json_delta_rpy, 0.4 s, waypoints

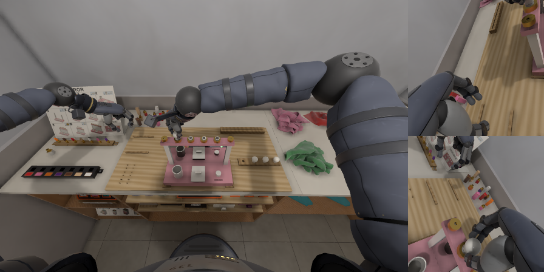R 492 107 1067, -1 0 -100, 81 58 -1, 22, tips 15 29 124, 24 65 125, 6 65 125, -10 42 56, -22 42 51. L 563 356 1035, 1 0 -100, -64 77 0, 35, tips 16 -22 124, 23 -72 125, 6 -72 125, -10 -40 66, -21 -39 59. Base. Head 0 48. Camera 129 -1 1456, 67 0 -74, 0 -100 0

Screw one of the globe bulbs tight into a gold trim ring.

{"right": {"position": {"x": 2.0, "y": 1.8, "z": 0.8}, "rotation": {"roll": 0.3, "pitch": -0.4, "yaw": -46.1}, "grip": 0.07, "thumb": {"thumb_x": 1.1, "thumb_y": 14.7, "thumb_z": -4.0}, "index": {"index_x": -1.2, "index_y": -6.1, "index_z": -1.4}, "middle": {"middle_x": -0.2, "middle_y": -7.3, "middle_z": -2.7}, "ring": {"ring_x": -0.1, "ring_y": 0.2, "ring_z": -0.1}, "little": {"little_x": 0.7, "little_y": -0.8, "little_z": 0.5}}, "left": {"position": {"x": -0.1, "y": 0.7, "z": -0.7}, "thumb": {"thumb_x": -0.2, "thumb_y": -0.5, "thumb_z": 0.0}, "index": {"index_x": 0.0, "index_y": -0.1, "index_z": 0.0}, "middle": {"middle_x": 0.0, "middle_y": 0.6, "middle_z": 0.1}, "ring": {"ring_x": 0.0, "ring_y": 0.1, "ring_z": -0.6}, "little": {"little_x": -0.2, "little_y": -0.4, "little_z": -0.4}}}
